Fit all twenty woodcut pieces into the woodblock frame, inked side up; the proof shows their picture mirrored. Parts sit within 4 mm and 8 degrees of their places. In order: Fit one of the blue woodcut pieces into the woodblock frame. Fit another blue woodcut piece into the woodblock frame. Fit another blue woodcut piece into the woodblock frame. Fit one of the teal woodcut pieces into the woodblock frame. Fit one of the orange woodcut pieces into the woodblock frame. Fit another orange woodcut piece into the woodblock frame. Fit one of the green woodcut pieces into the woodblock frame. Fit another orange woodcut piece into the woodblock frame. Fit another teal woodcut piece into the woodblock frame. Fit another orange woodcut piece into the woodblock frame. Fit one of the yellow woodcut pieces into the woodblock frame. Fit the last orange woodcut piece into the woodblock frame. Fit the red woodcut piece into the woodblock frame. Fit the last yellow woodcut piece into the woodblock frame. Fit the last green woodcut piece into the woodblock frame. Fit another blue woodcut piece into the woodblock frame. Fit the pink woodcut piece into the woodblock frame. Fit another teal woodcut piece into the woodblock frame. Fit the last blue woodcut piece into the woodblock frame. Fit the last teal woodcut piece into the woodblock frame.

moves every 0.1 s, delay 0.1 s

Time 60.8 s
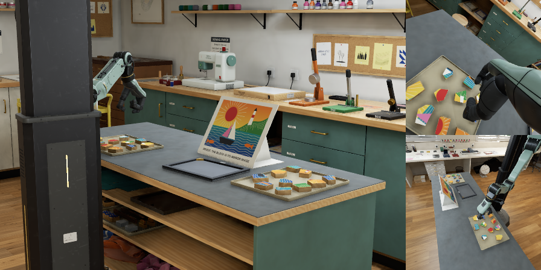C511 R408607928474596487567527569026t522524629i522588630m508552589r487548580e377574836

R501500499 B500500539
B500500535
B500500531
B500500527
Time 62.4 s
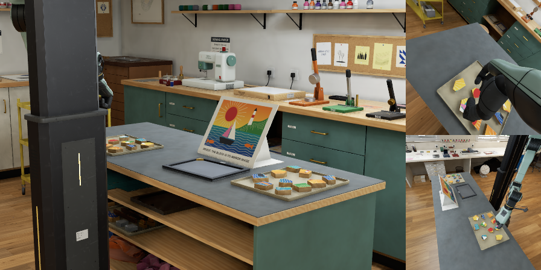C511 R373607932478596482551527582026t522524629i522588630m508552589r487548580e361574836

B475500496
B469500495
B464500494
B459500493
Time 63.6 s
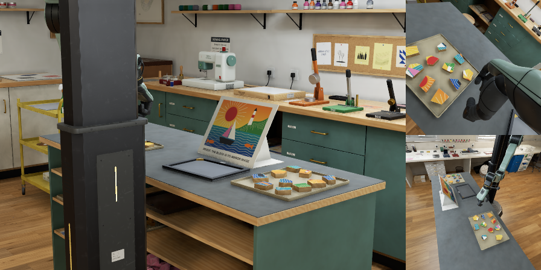C511 R426607887477596484556527578026t522524629i522588630m508552589r487548580e405574795

B436501491
B437501490
B438500491
B440500491
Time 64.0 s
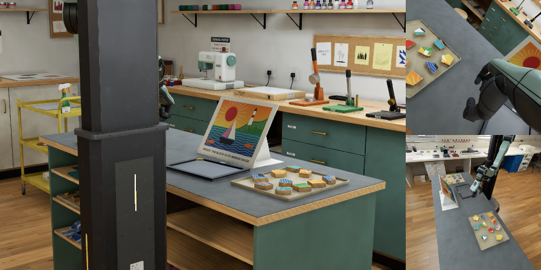C511 R450606865476596484559527576026t522524629i522588630m508552589r487548580e426574773

B442501490
B445501490
B449500493
B453500494
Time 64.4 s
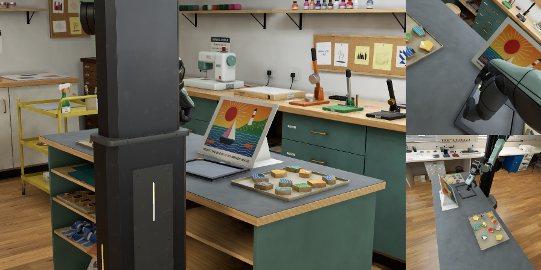C511 R471606844475596485561527575026t522524629i522588630m508552589r487548580e444574753

B458500493
B463500493
B468500494
B474500495
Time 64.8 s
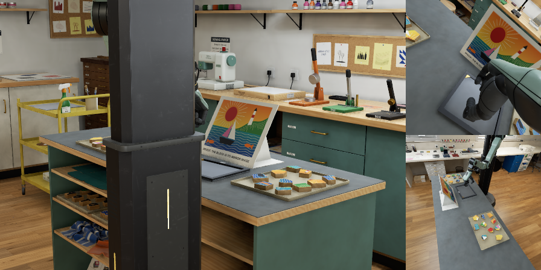C511 R484606830475596486562527573026t522524629i522588630m508552589r487548580e457574738

B481500497
B487500498
B493500499
B498500497
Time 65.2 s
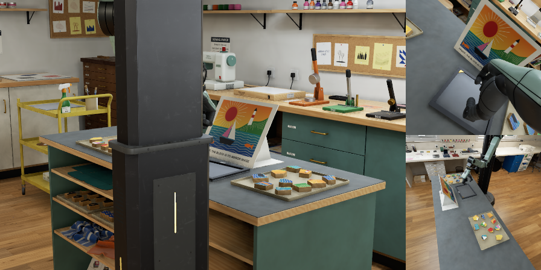C511 R491606823475596486563527573026t522524629i522588630m508552589r487548580e464574730

B500500492
B500500483
B500500474
R502499499 B500500466
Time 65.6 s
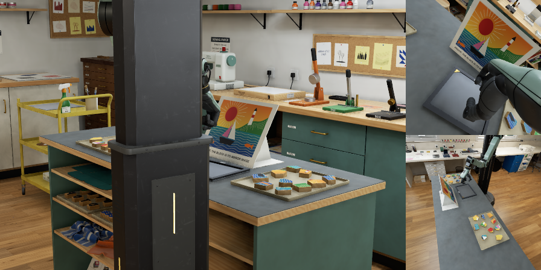C511 R496607822475596487565527571026t522524629i522588630m508552589r487548580e466574729

R502500499 B500500458
B500500451
B500500446
B500500442
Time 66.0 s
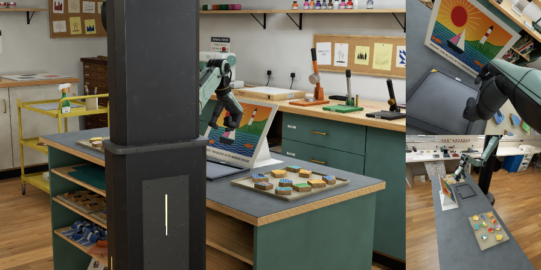C511 R520607814473596490574527561026t522524629i522588630m508552589r487548580e476574727

R501499499 B500500438
B500500436
B500500435
B500500436
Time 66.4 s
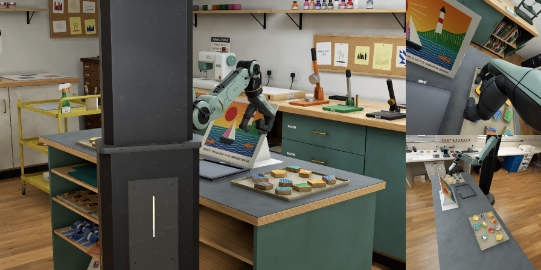C511 R550606799472596495585527546026t522524629i522588630m508552589r487548580e490574722

B500500437
B500500440
B500500444
B500500449
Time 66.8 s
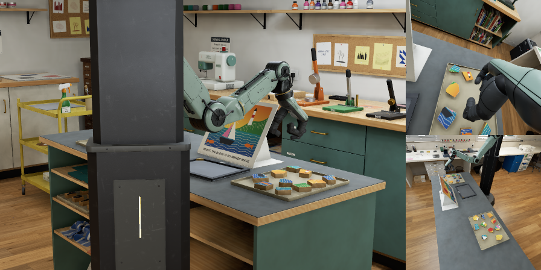C511 R576606778471596501592527529026t522524629i522588630m508552589r487548580e503574714

R499500501 B500500455
B500500463
B500500470
B500500478
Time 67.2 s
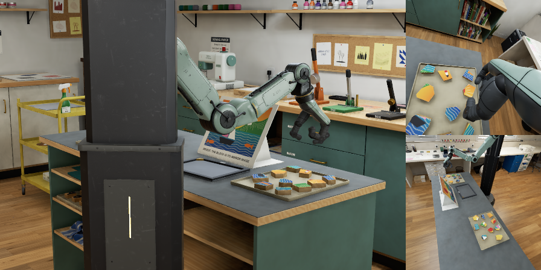C511 R591606762472596505595527517026t522524629i522588630m508552589r487548580e511574707

R499500501 B500500487
hold
R499500501
hold
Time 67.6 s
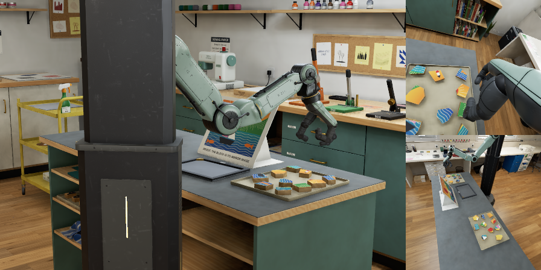C511 R595607757472596506595527514026t522524629i522588630m508552589r487548580e514574704

hold
hold
R502503501500500499500t500502500i500498500
R504508503500501498500t500506500i500495500
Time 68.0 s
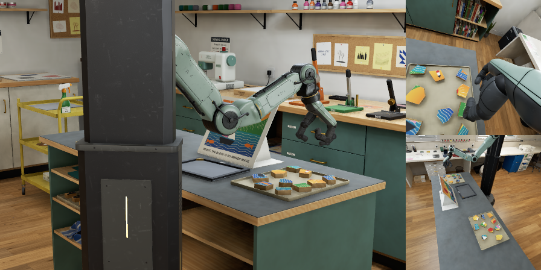C511 R595607757472596506595527514026t522524629i522588630m508552589r487548580e513574705

R508515506499501496500t500509500i501491501
R513522509498502494500t500505500i500499500
R518529513498502492500t501504499i501496499m500500498r500500499
R522535515498503490500t500496500i500498500m500500501r500500501
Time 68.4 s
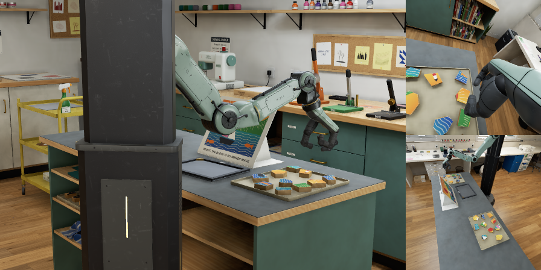C511 R600615761478598504597521511016t522532629i523582630m508552589r487548580e513574706

R524539516498503489500t500499500i500496500m500500501r500500501
R523538516498503489500t500502501i500497501m500500501r500500501
R519532514498503490500t500504500
R515525511499502491500t500504500i500498500
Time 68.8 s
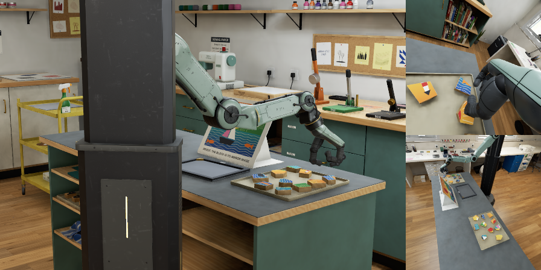C511 R610631767492600501599508507014t522532629i523578631m508552590r487548580e514571710

R510517507499501493500t500504498i501495498m500500499r500500498
R506509504t501511496i502488495m500500496r500500496
R502504502t500501500i500501500m500500501r500500499
Ri499504502m500500501r500500501
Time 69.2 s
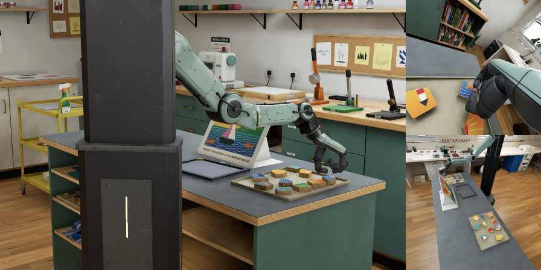C511 R614638770499600500600501505002t523540626i525570628m508552587r487548578e516567714

hold
hold
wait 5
R501500500
hold
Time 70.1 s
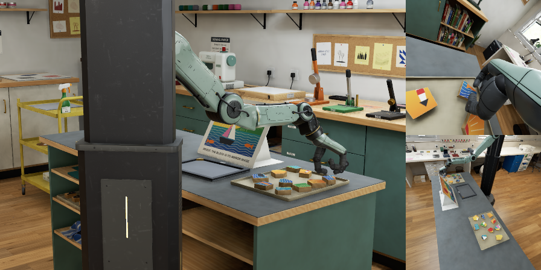C511 R614638770500600500600500505009t522536628i523576631m508552589r487548579e516568714

R501499499500501499500
hold
R500500500500500500500
hold
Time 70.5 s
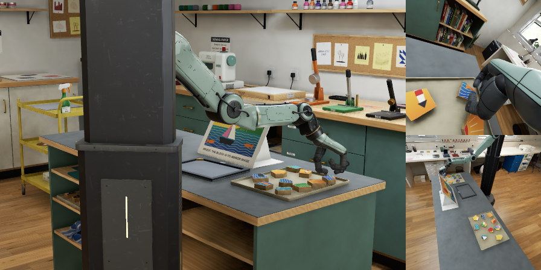C511 R615638770500600500600500505009t522536628i523576631m508552589r487548579e516568714

R500501500
R499502501
R499503501
R500503500
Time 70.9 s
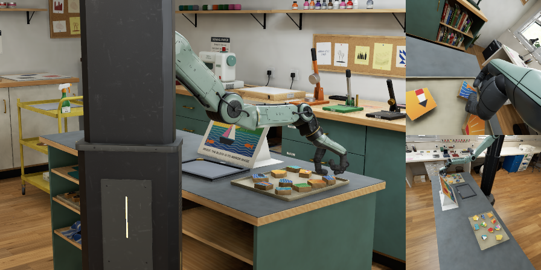C511 R615639770500600500600500505009t522536628i523576631m508552589r487548579e516567714

R500503500
R499502500
R499502500
R500502500
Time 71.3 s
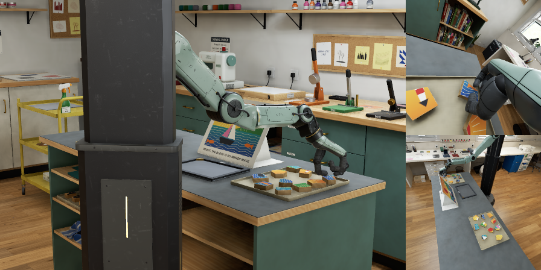C511 R615640770500600500600500505009t522536628i523576631m508552589r487548579e516567714

R500502500
R500502500
R500503500
R500503500
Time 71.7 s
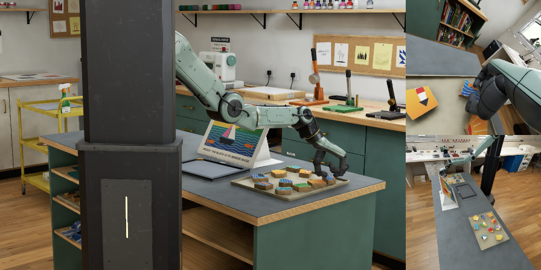C511 R615641770500600500600500505009t522536628i523576631m508552589r487548579e516567715

R500503500
R499503500
R499504500
R500500500
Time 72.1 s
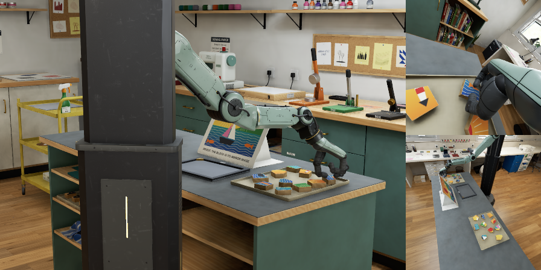C511 R615641771500600500600500505009t522536628i524576630m508552589r487548579e517566715

Ri500501501
hold
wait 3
Ri499502501
R499498499500501500500t500496500i499506501
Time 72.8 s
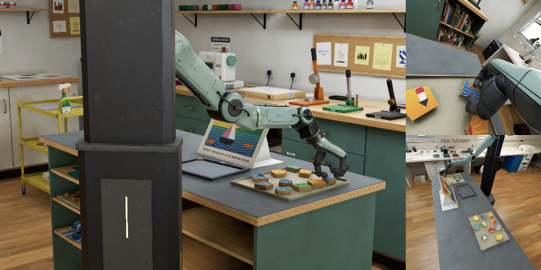C511 R615641770500600500600500505009t522536628i524576630m508552589r487548579e517566715

R499496499t500492501i498510501
R500497500t500491500i499510499
Ri500505499
Rt500497500
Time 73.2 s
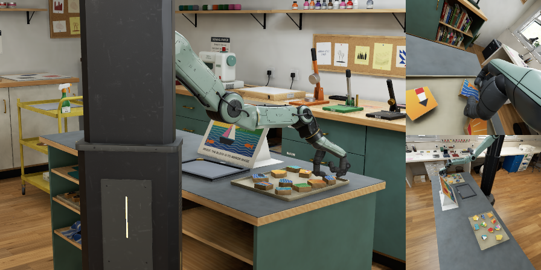C511 R615640770500600500600500504022t522528629i522587631m508552589r487548579e516567715

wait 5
R499499501
hold
hold
hold
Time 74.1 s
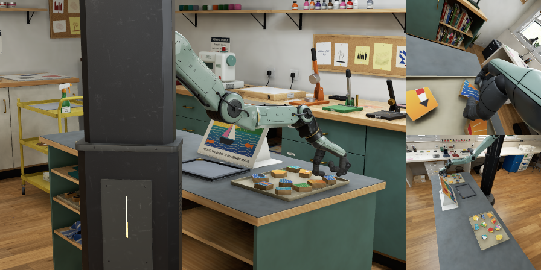C511 R614640771500600500600500504024t522526629i523587630m508552589r487548579e516567715

R500502500
R500505499
R500505499
R500504500
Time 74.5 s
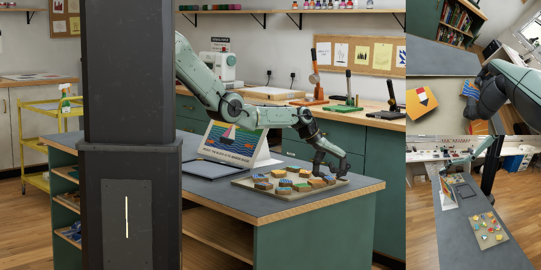C511 R614641770500600500600500504024t522526629i523587630m508552589r487548579e516567715

hold
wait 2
Rt500504500i500497500
Rt500505500i500495500
Ri500495500
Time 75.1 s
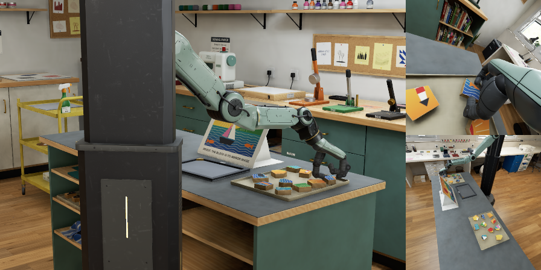C511 R615642770500600500600500504022t522528629i523586630m508552589r487548579e517566715

Ri500495500
Ri501495500
Rt500499499i500499499
Rt500502498i500497498m500500497r500500498
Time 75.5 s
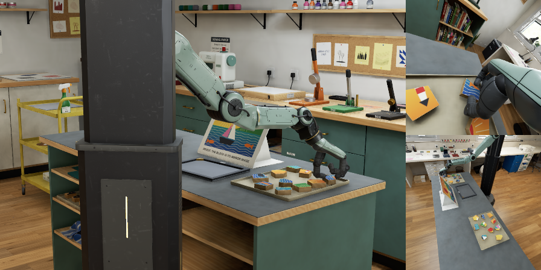C511 R615642771500600500600500504017t522530629i523581631m508552589r487548579e517566715

Rt501506497i501495497m500500496r500500496
Ri501495498
Rt500507498i501492498m500500496r500500496
Rm500500496r500500497
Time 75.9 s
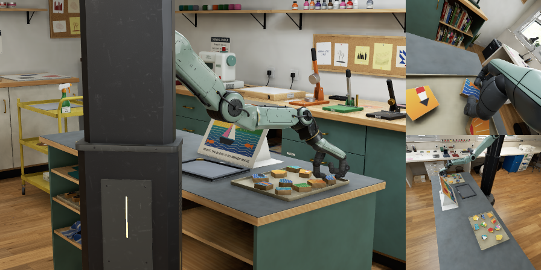C511 R615642770500600500600500504017t523531628i523581630m508552585r487548576e517566715

Rm500500496r500500497
Rm500500496r500501497
R500498500
R500495500m500500496r500501497
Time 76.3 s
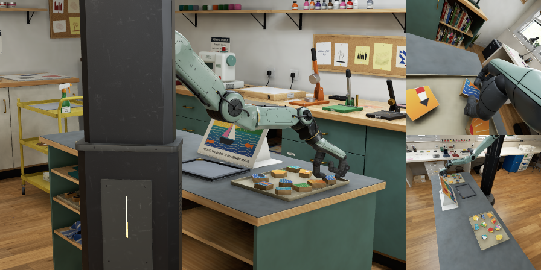C511 R615642770500600500600500504017t522531629i523581630m508552580r487549572e517566715

R500490500
R500484500m500501497r500501497
R497481501500499500500
R492482503
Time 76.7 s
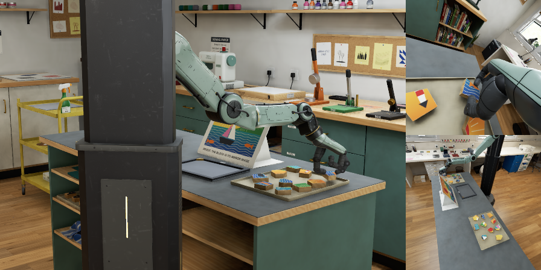C511 R615637771500600500600500504017t522531629i523581631m508553576r487550569e516567714

R483486506500498501500m500501499r500501499
R473488510500497500500
R461491515500495500500
R448494520500494500500
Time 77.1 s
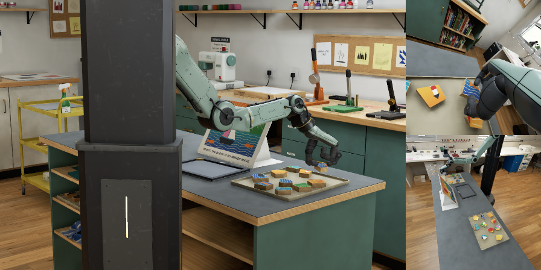C511 R605631774501600500600499508018t522531629i523581631m508554575r487551567e510573713

R441497522500493501500
R439500523499493501500
R440501523499493501500
R440501523500493501500
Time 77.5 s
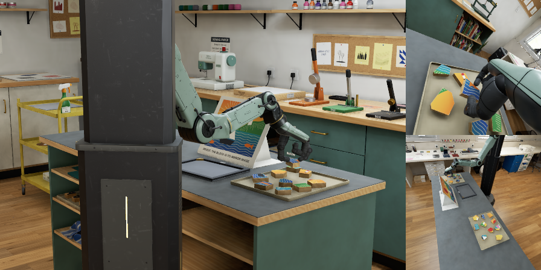C511 R579629783501600500598499518018t522531629i523581631m508554575r487551567e494583710

R440500523500492501500
R440500523500492501500
R440501523500493501500
R440501524500493501500
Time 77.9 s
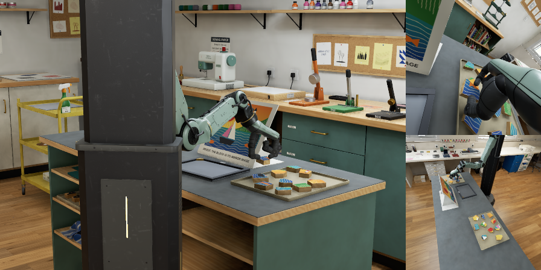C511 R553629793501600500596499529018t522531629i523581631m508554575r487551567e481588708

R440501523500493501500
R439500524500492501500
R439500523500492501500
R440500523500493501500
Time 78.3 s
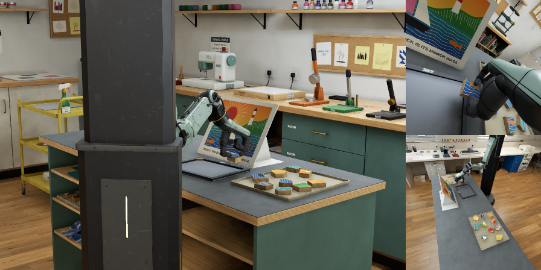C511 R526629802501600500592499540018t522531629i523581631m508554575r487551567e471590707

R440500523500493501500
R440500524500492501500
R441502523500493501500
R440504523500493501500
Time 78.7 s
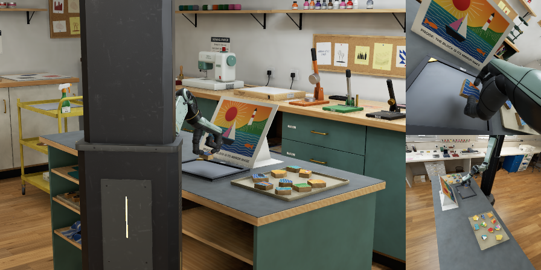C511 R500629812501600500587499550018t522531629i523581631m508554575r487551567e464590709

R445507521500493501500
R455510517500494501500
R469511512500496501500
R481510508
